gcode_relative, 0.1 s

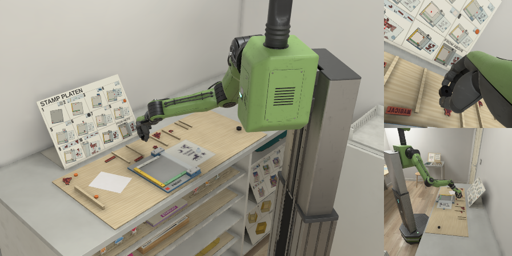R 390 -567 84, -3 -12 -99, 37 -92 11, 18, tips 15 31 124, 24 65 125, 6 64 125, -10 43 56. Base. Camera 462 1115 1067, -14 -86 -49, -99 16 2

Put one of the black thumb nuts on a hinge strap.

G91 G1 X-6.1 Y15.6 Z0.1 A0.3 B-0.2 C2.6 S3.8
